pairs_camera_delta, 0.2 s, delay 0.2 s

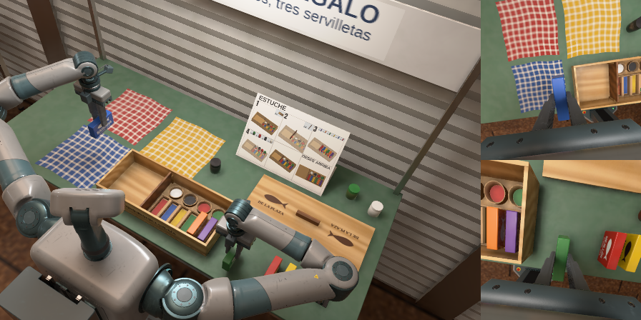R -26 327 1430, -8 64 77, 87 42 -25, 27. L -533 -151 1534, -8 64 77, 87 42 -26, 27. Base. Camera 1390, 8 -64 -77

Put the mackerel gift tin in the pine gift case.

R: position x=-23 y=-72 z=-29 rotation rx=-0.1 ry=+0.0 rz=+0.0 grip=-7 | L: position x=+0 y=+0 z=+0 grip=-7 | base forward=+0 left=+0 turn_left=+0.0
